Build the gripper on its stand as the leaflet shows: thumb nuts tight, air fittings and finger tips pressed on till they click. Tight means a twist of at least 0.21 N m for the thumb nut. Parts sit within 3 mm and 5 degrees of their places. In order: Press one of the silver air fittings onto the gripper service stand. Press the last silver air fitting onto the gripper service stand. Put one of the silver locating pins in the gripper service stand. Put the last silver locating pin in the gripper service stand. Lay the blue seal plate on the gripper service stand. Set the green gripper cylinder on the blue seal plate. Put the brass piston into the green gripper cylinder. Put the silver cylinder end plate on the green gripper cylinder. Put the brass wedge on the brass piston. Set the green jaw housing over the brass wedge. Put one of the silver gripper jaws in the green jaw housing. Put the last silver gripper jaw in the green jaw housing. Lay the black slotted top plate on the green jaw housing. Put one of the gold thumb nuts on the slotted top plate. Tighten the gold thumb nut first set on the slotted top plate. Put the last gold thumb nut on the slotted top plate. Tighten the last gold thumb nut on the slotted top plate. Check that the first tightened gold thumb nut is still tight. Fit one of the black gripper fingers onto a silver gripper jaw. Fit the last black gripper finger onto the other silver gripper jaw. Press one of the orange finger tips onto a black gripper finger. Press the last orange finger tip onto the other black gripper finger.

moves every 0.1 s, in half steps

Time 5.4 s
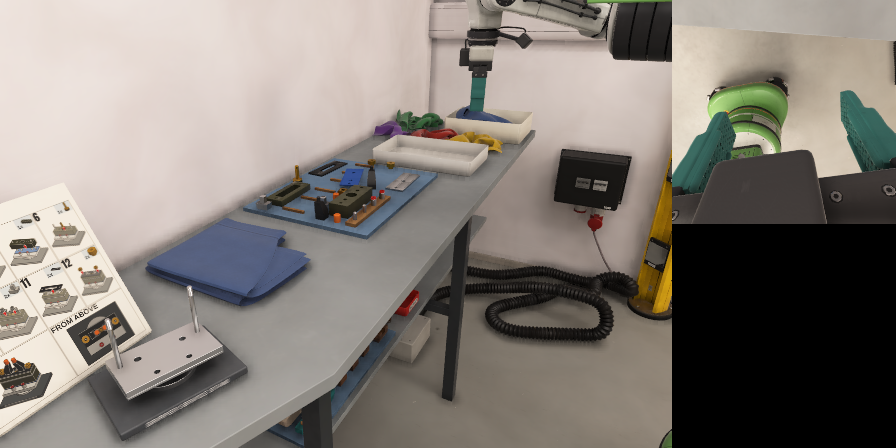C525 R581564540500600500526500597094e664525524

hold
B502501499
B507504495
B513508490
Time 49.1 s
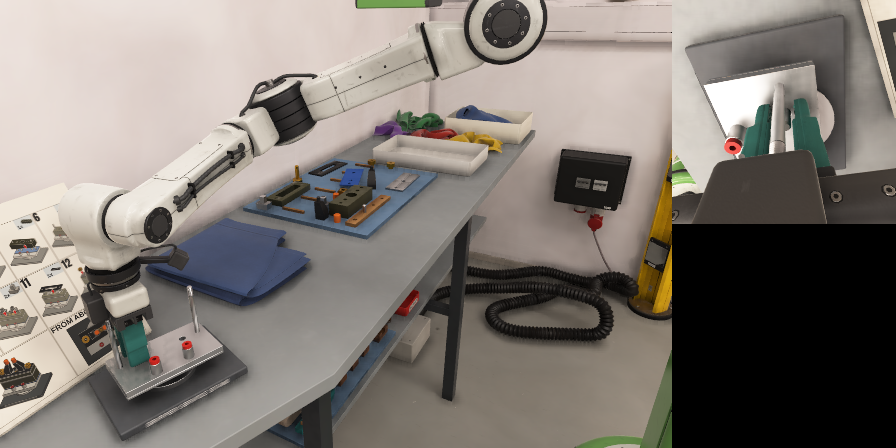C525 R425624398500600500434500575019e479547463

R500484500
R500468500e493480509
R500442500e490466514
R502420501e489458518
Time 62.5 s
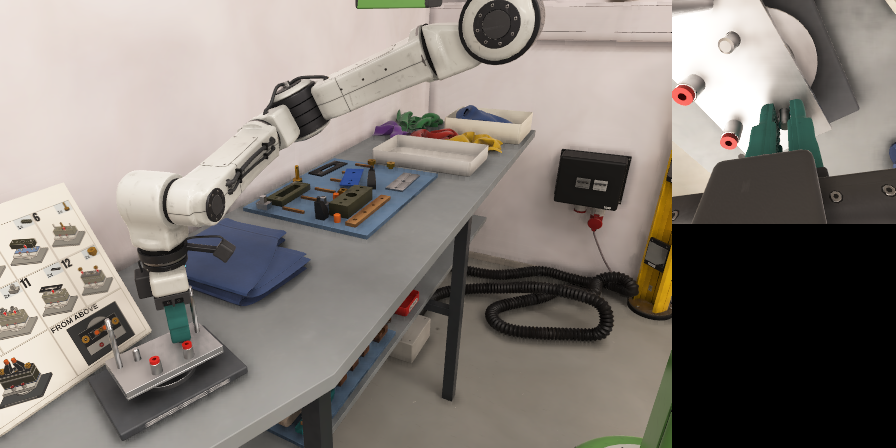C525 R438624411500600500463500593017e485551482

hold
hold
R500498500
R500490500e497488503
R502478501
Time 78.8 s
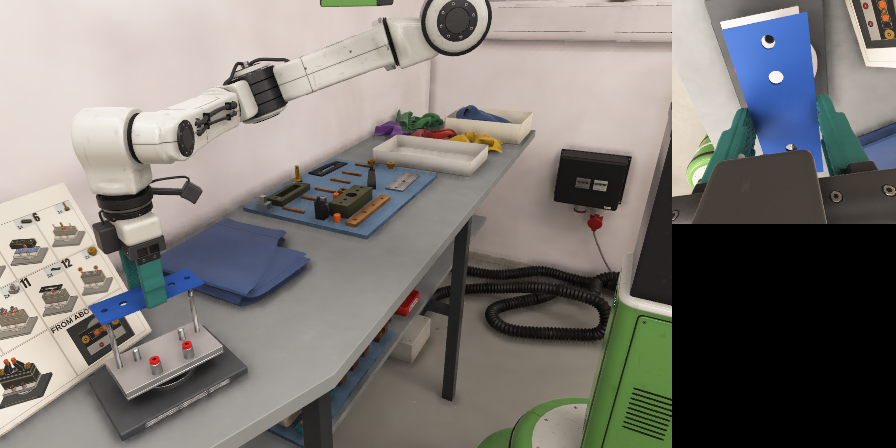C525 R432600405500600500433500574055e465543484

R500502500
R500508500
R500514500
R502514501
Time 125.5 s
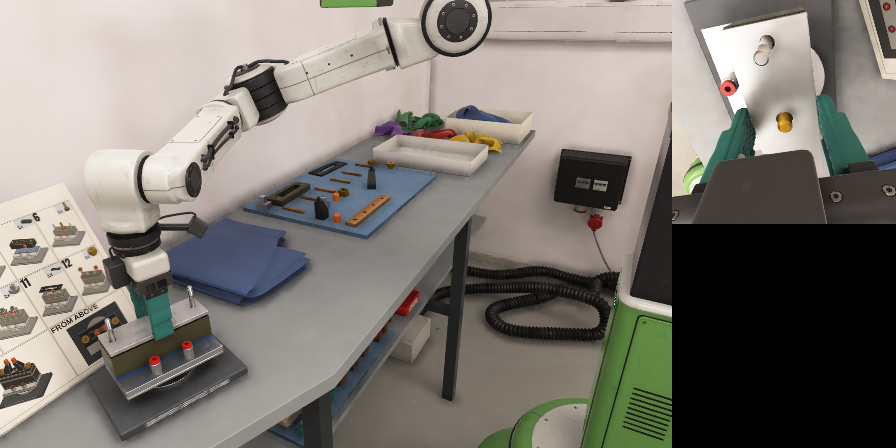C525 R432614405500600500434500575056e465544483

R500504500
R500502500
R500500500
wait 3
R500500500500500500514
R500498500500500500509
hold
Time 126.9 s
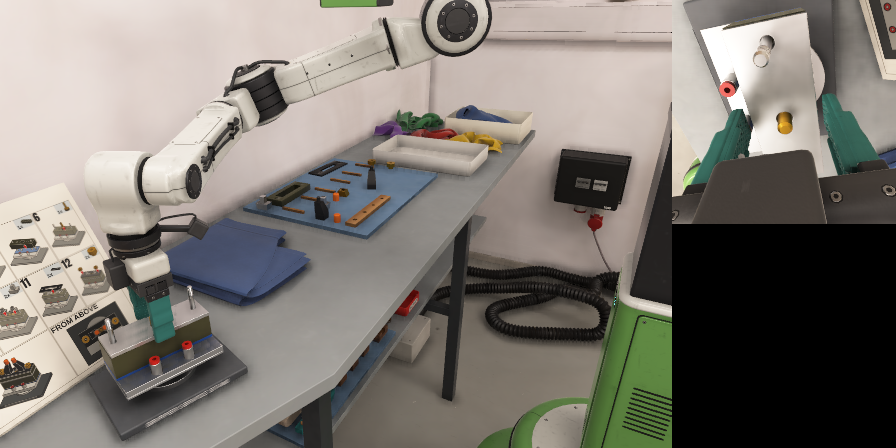C525 R432614405500600500434500575065e465544483

R500470500
R500444500
R501426502
R507428521500504500500e490462528
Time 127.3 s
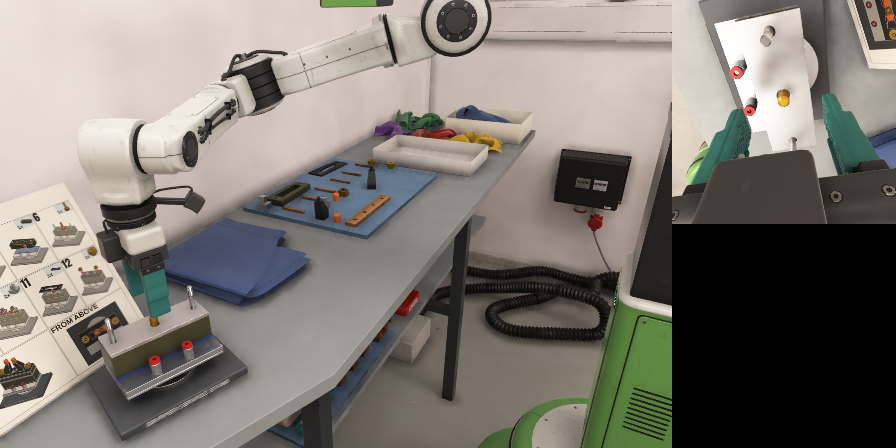C525 R432602405500600500434500575065e464539485

R516442540501506498467
R526464570501510498500
R536484593500516500500
R540496604500518500500e522508608
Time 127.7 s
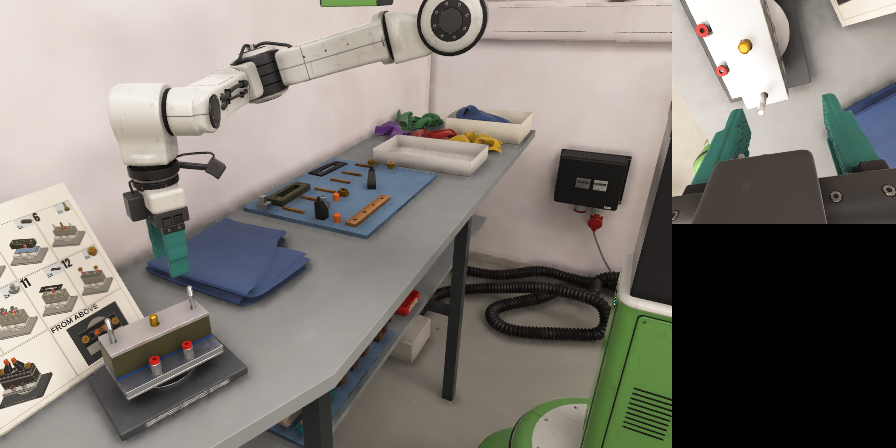C525 R438595421499600499442500581062e465537501

R542502605501518498500
R542504605502518499500
R541506607502518499500
R539508606501518498500e551510599
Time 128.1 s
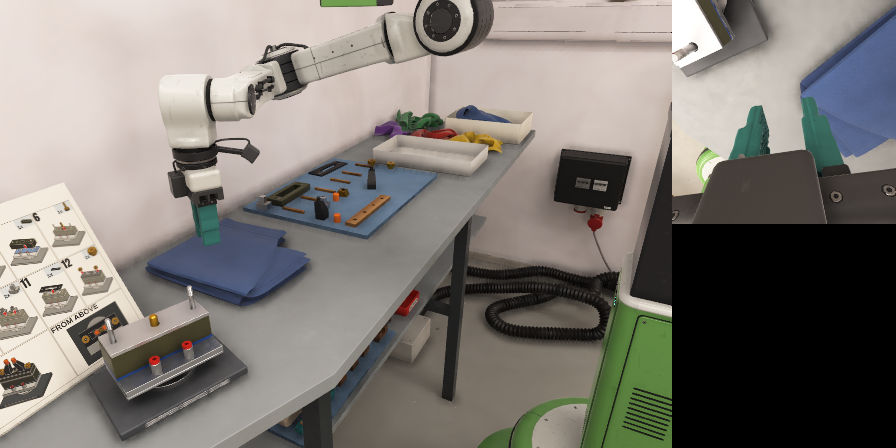C525 R447596444500600500453500588032e473540523

R540508604501518498500e558506599
R542510605500516500500e567506595
R542510605500516500500
R542510605501518498500
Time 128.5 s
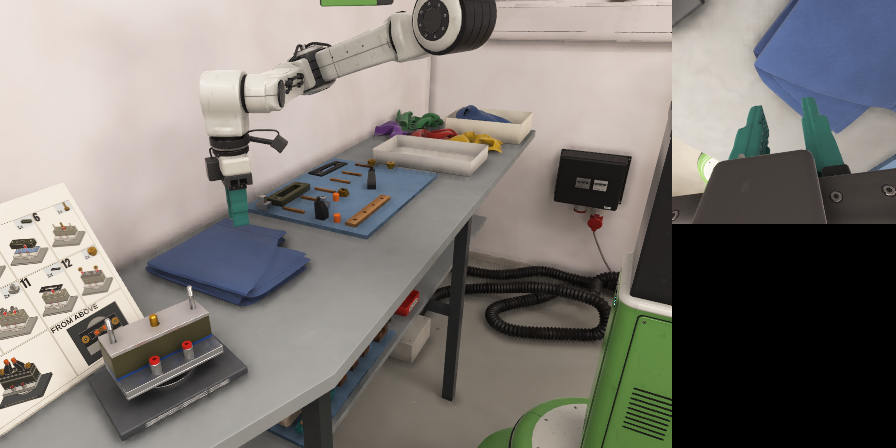C525 R456598466500600499464500593032e487541544

R540510604501518498500
R540510604501518498500e591498577
R540510604502518501500e596492572
R539510606502518501500e603492564
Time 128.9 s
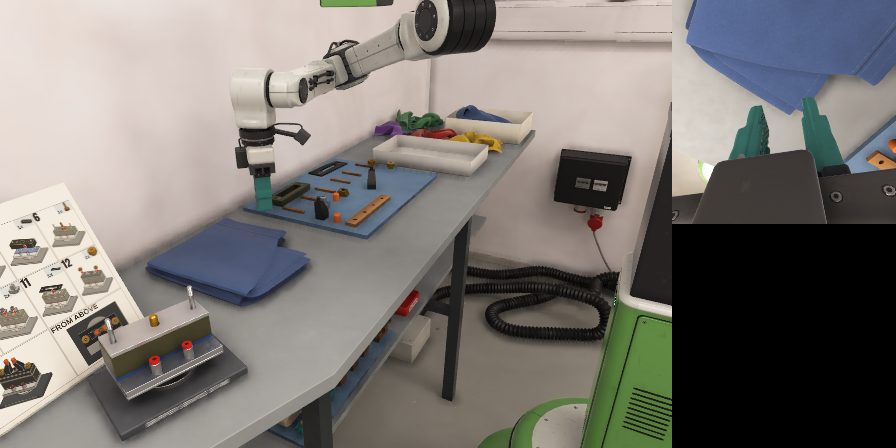C525 R464601489500600500477500597032e507542560

R542510605501516498500e607492557
R540510604501516498500e609490549
R540510604500518500500e611488541
R540510604502518501500
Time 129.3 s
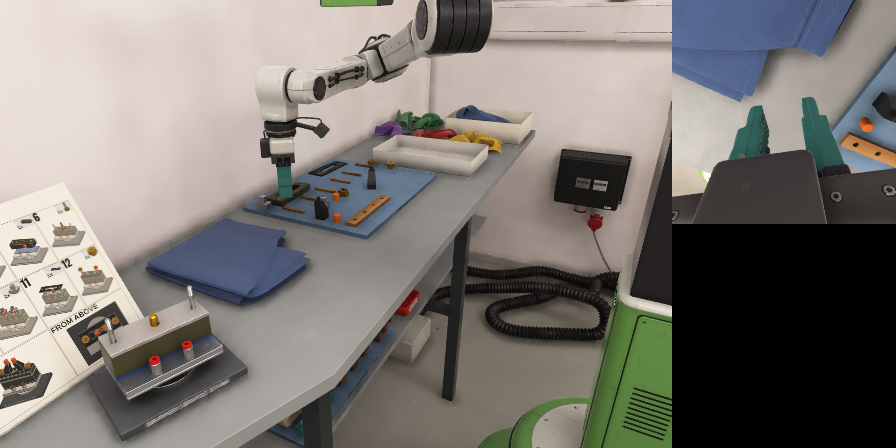C525 R473603511500600500490500599032e531540571

R540510604502518501500
R540510604500518500500
R540510604500518500500
R540510604501516498500e592480505
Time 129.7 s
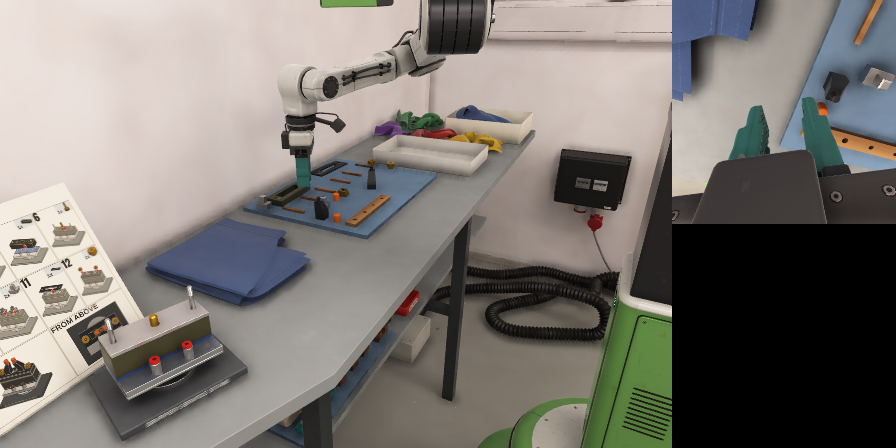C525 R481605533500600500503500600032e554537574

R540510604501516498500e585478501
R540510604500518500500e578478497
R540510604502518501500
R540510604502518501500
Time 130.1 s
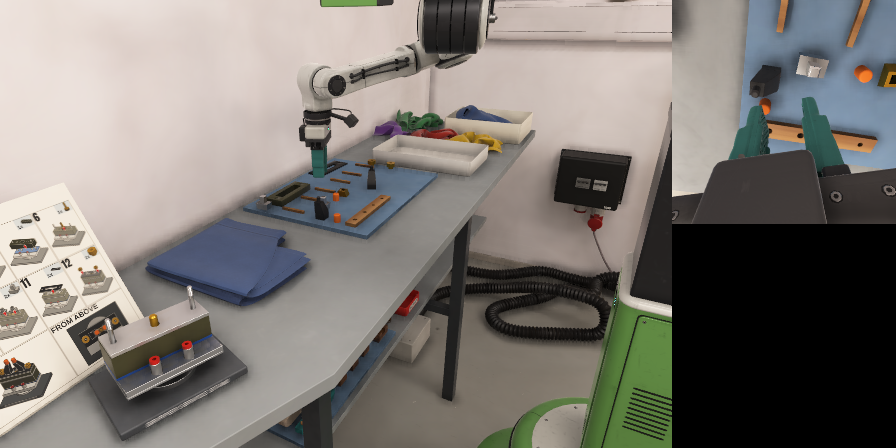C525 R490608556500600500516500599032e571533574

R542510605500518500500
R540510604500518500500
R538512604500516500500e533488493
R536518595500516500500
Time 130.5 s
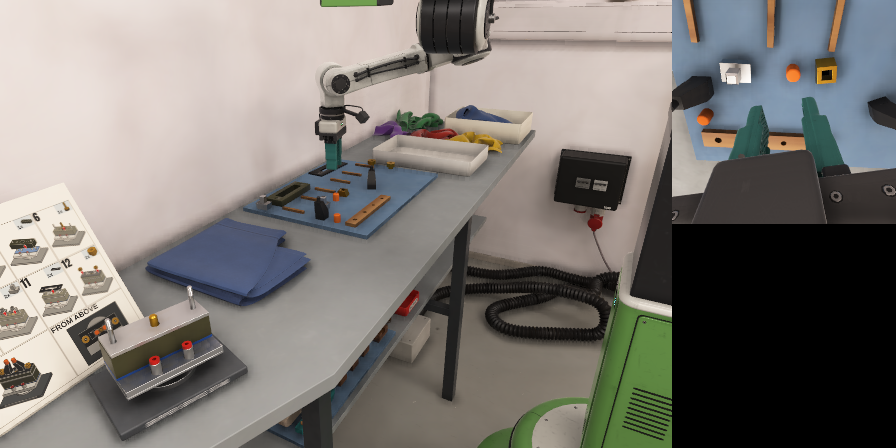C525 R498610578500600499528501596032e581531571

R531524581502514501500
R521526551502510501500
R510524525
R504514509
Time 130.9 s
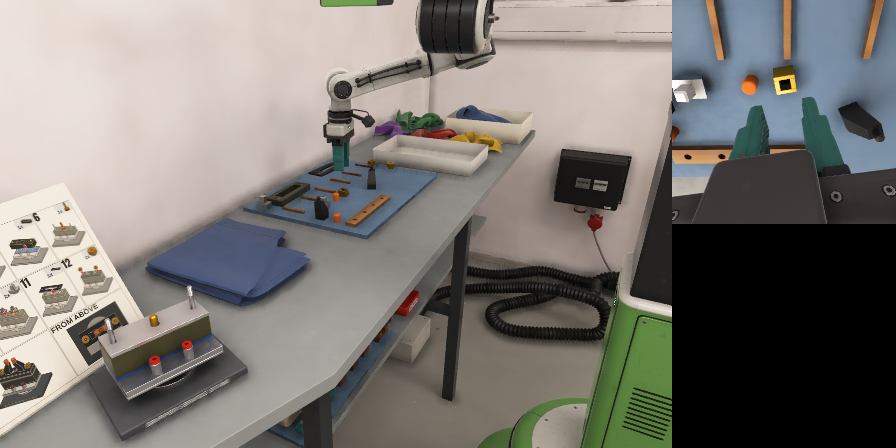C525 R502616588500600500534500594032e583533570

hold
hold
hold
R498510499
R501524498
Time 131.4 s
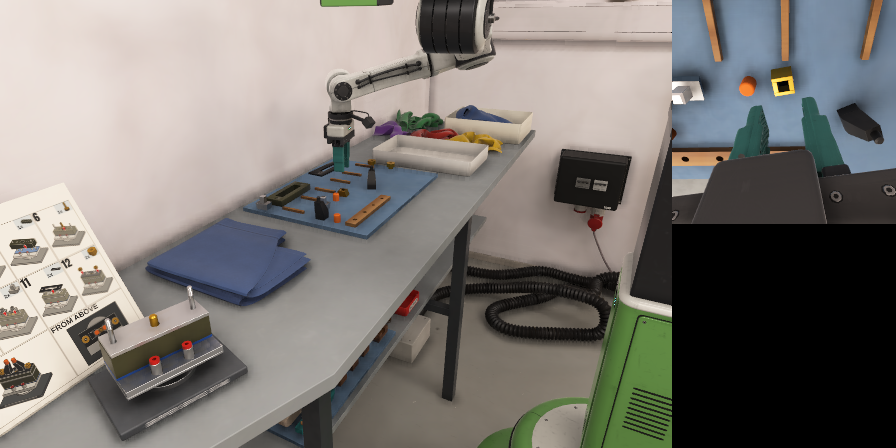C525 R502616588500600500534500594032e583534570

R501546498
R502564499e489532495
R501566498
R501556498
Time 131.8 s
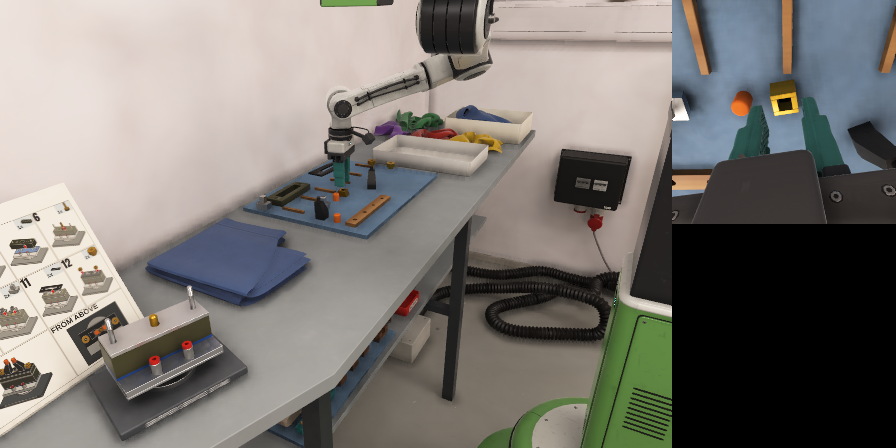C525 R502628588500600500534500594032e581541569

R500540500
R500524500
hold
R500502500
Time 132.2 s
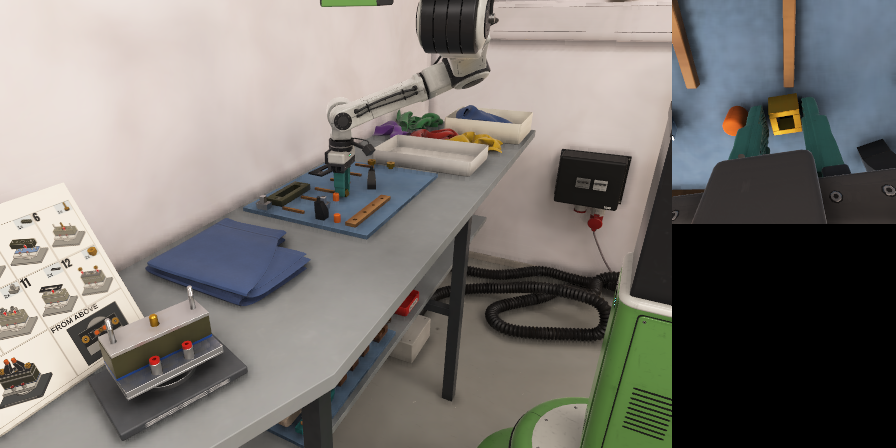C525 R502635588500600500534500594032e580545568

hold
R500500500500502500468
hold
R500498500500500500500
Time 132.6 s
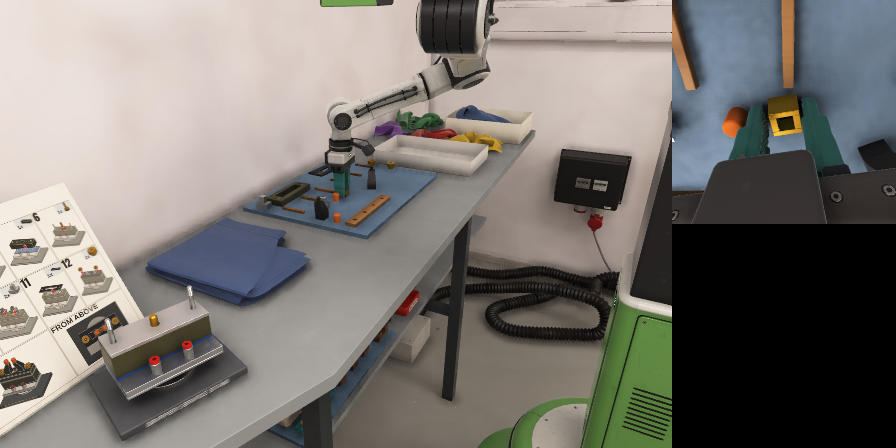C525 R502635588500600500534500594029e580545568

hold
hold
hold
R500494500
R500484500
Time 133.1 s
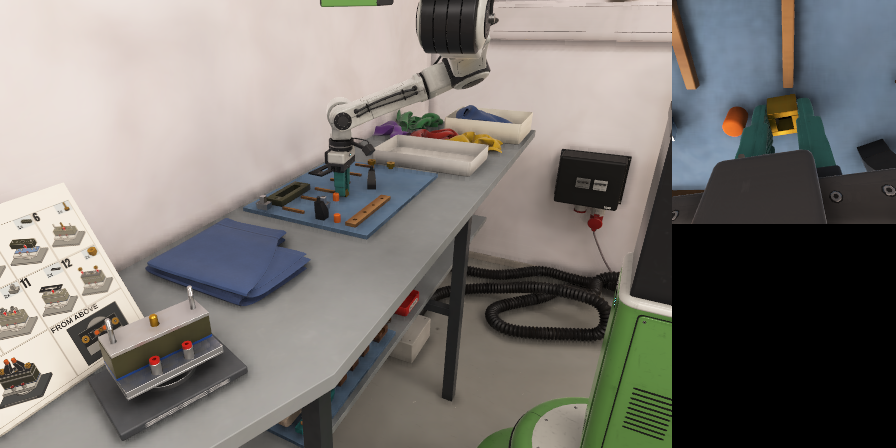C525 R502634588500600500534500594024e580544568

R500468500
R501452498
R502436501e510460509
R502426501e509452511
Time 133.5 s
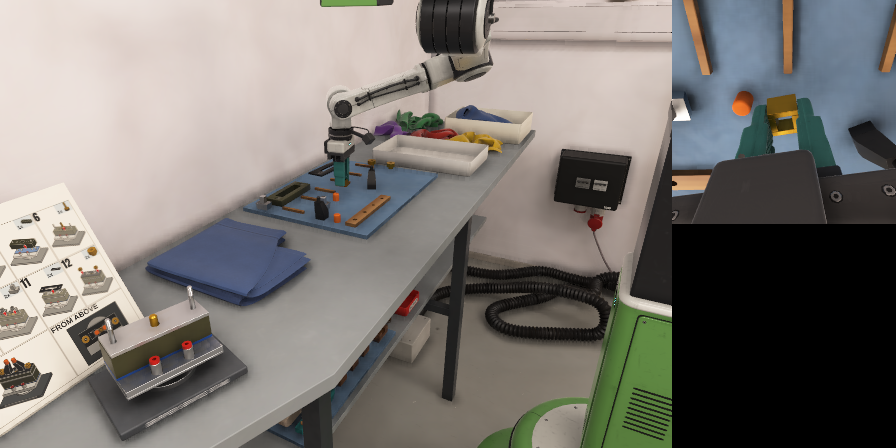C525 R502625588500600500534500594024e582539569

R500434500
R499456498
R500474500
hold
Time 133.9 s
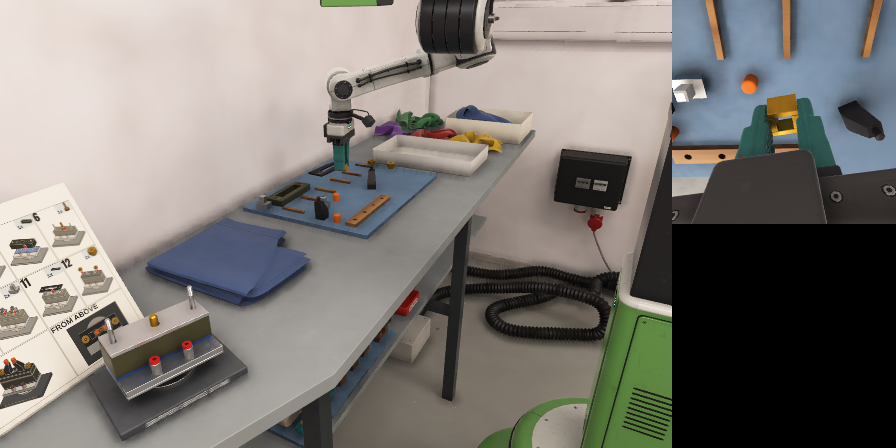C525 R502615588500600500534500594024e584533570

hold
hold
hold
R496490493500498500500
R493480481500496500500
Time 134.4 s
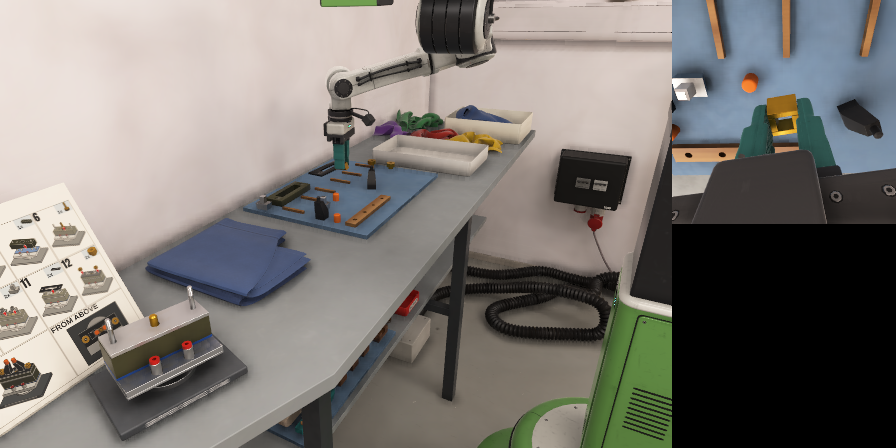C525 R502614587500600500534500594024e584532570

R484476454500492500500
R474478429500488500500
R465482409500486500500e473496509
R461484400500484500500e459498512
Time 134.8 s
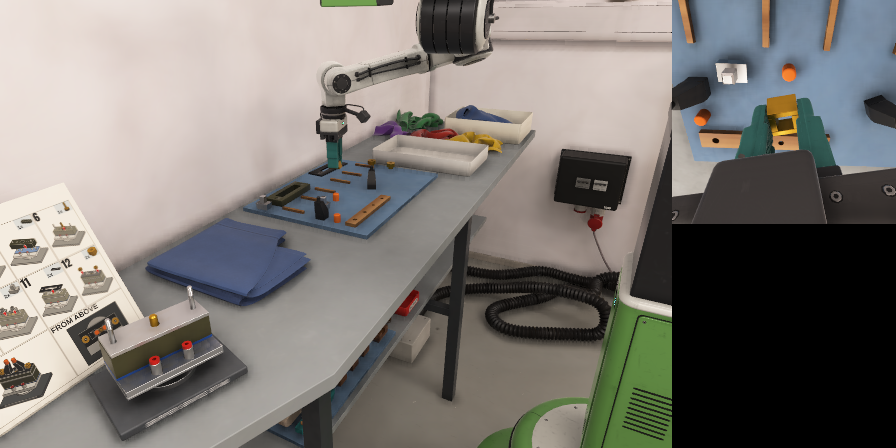C525 R497609574500600500526500597024e581531572

R460486396498482499500e453502512
R460488396498482499500
R460488396500484500500
R460488396500484500500
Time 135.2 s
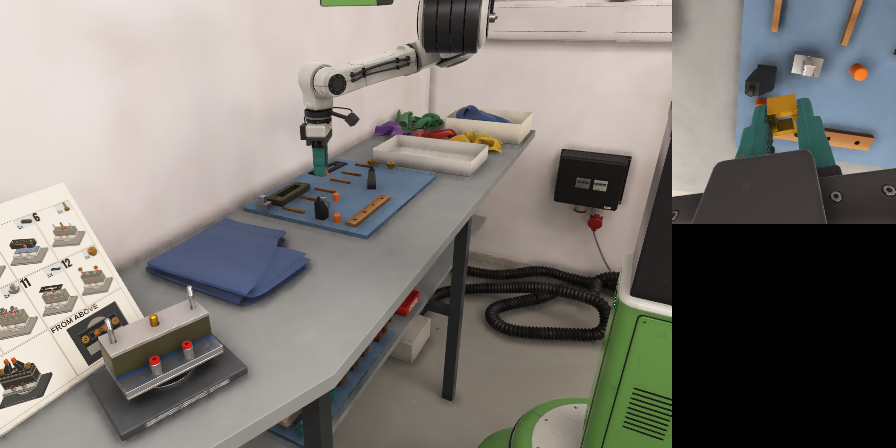C525 R488606551500600500514500599024e570533574

R460488396500482500500
R460488396498482499500
R460488396498482499500e407512499
R460488396500482500500e400510495
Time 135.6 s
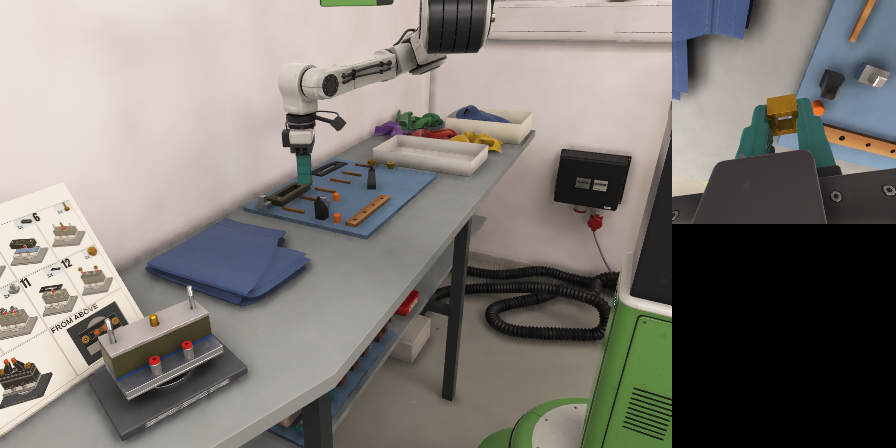C525 R480604529500600500500500600024e552536575

R460488396500482500500e396512488
R462486396500482500500e394516479
R460488396500484500500e390514472
R460488396500484500500e388512463
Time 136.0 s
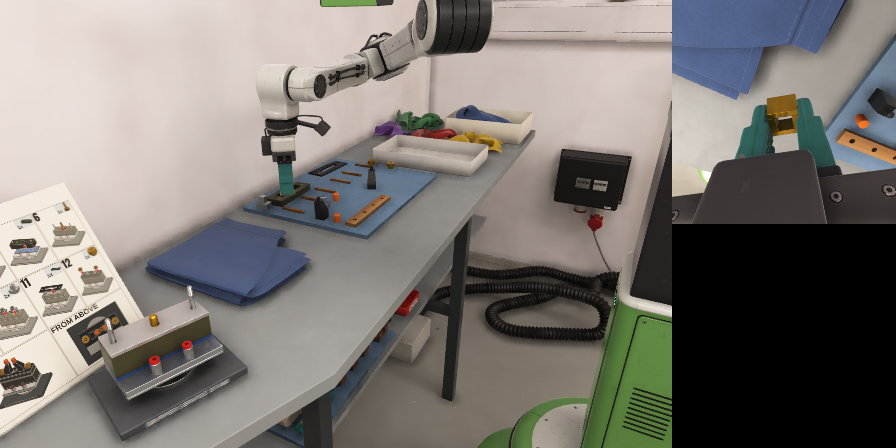C525 R471601507500600501488499599024e529539570

R460488396498482499500e390508455
R460486398499482502500e394506448
R460488396499482502500e396504440
R460488396500482500500
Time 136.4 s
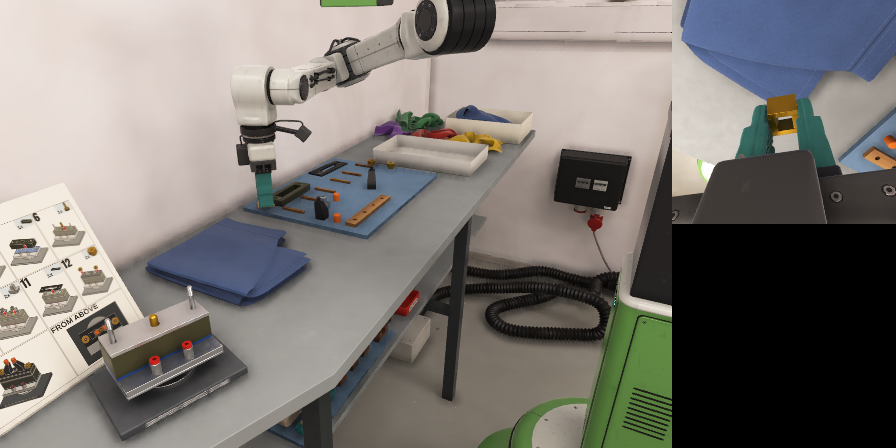C525 R462599485500600500475500597024e505541559

R460488396500484500500
R460488396498484499500
R460488396498482499500e417490417
R462488396499482502500
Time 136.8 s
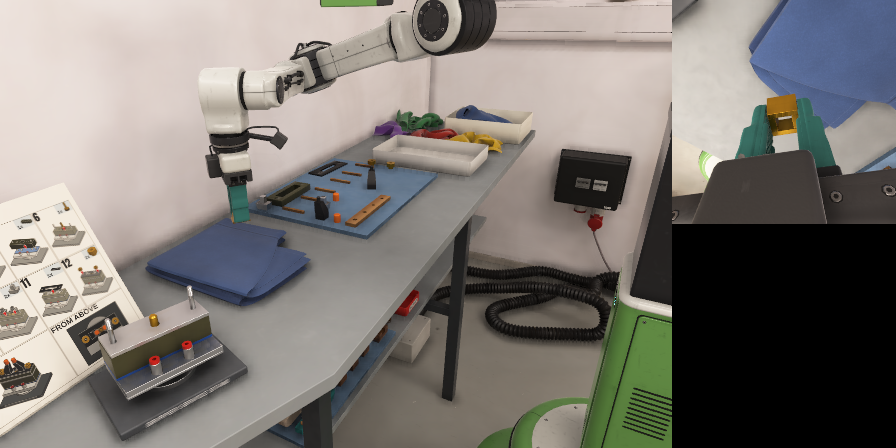C525 R454597462501600500463500593024e485540542

R460490396499482502500
R460492398500482500500
R460494398500482500500e446492402
R460496396498482501500e452486402
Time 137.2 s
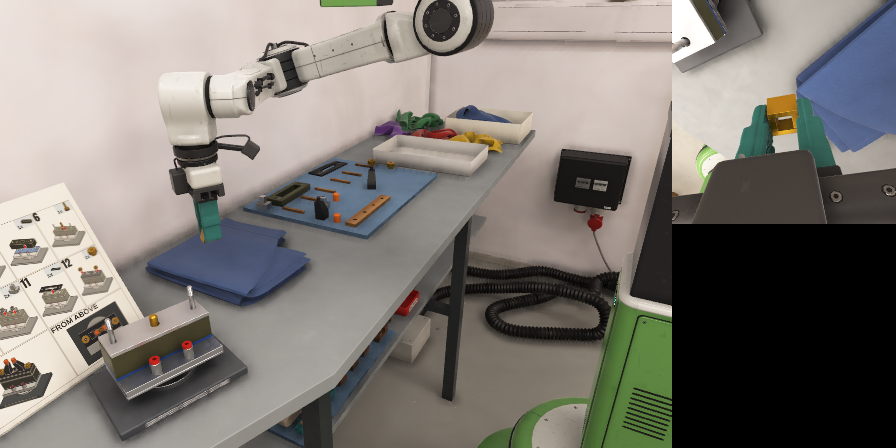C525 R445595440501600501450500587024e472538521

R460496396498484501500e459486400
R460498396499484502500e467488395
R460502396499482502500e475490396
R461508400499482502500e483494396
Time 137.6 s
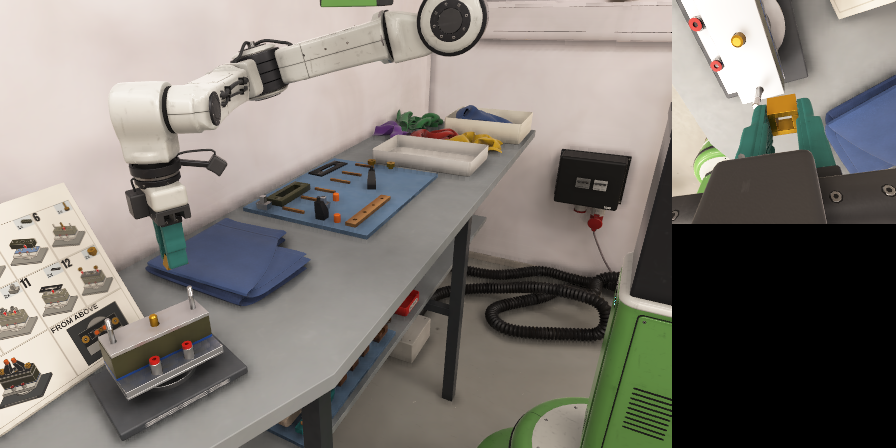C525 R437595418501600501440500580024e464536499

R468526421499486502500e492502411
R476540444499490502500e499510435
R487540472
R494532492
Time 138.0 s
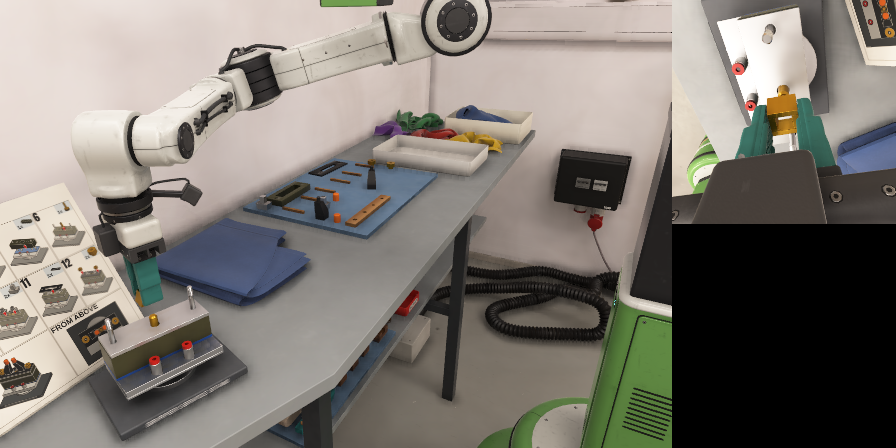C525 R432602404500600501434500575024e463537484

R499518502
hold
hold
hold
hold
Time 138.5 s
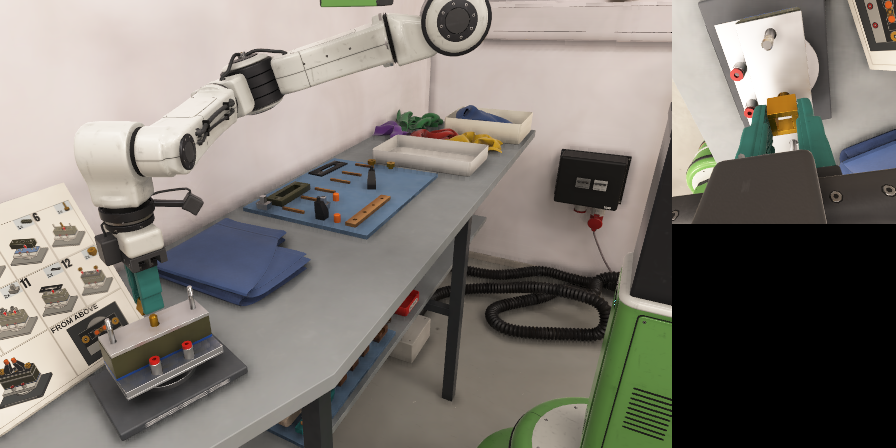C525 R432605405500600500434500575024e464539484

R500502500501500498500
R500506500
R502508501501500498500
R501508502
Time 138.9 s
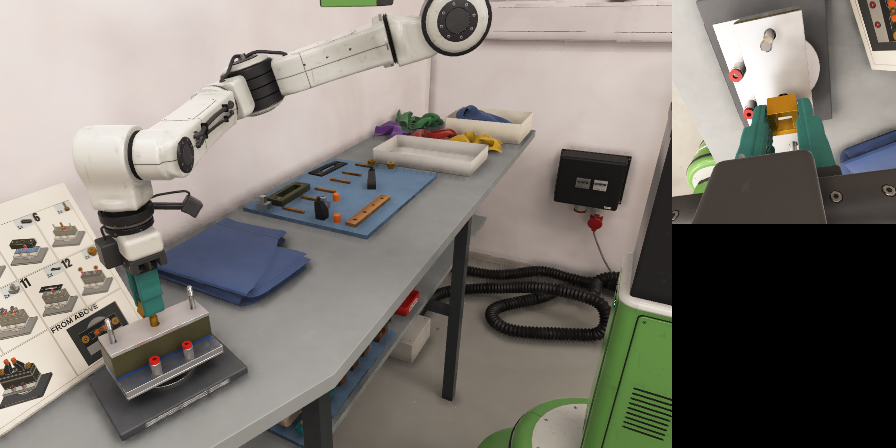C525 R432606405501600501434500575024e464539483

R502508501
R500508500
R500510500
R500512500
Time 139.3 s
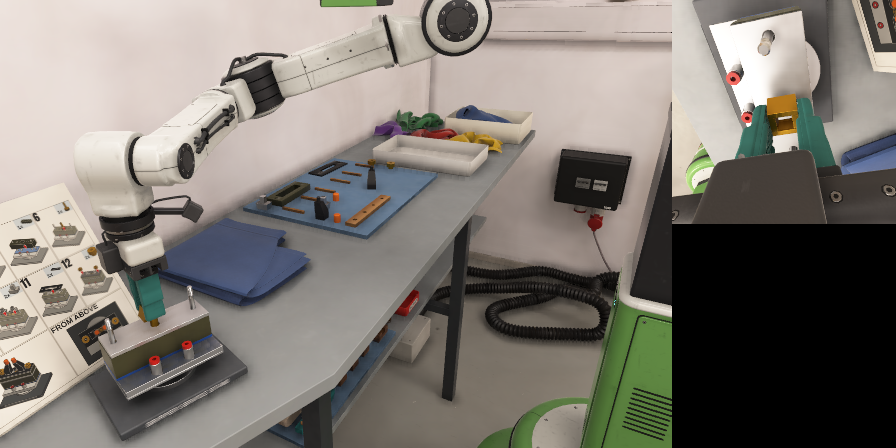C525 R432608405501600501434500575024e464540483

R502512501
R502512501
R500512500
R500512500
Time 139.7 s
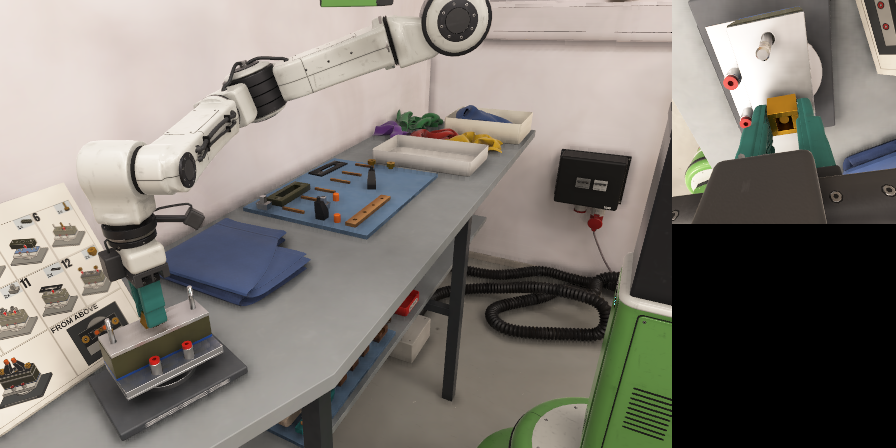C525 R432611405501600501434500575024e465542483

R500510500
R500510500
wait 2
R502502501
R502500501502500499514
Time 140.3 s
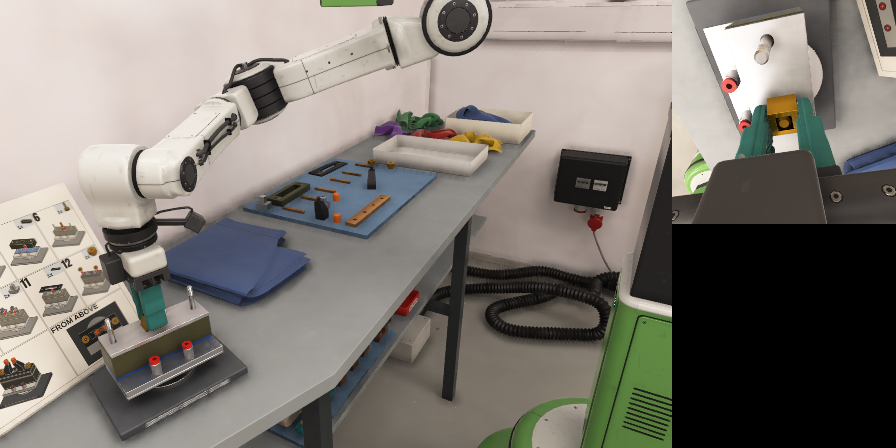C525 R432612405501600501434500575024e465543483

R502500501502500499509
hold
hold
hold
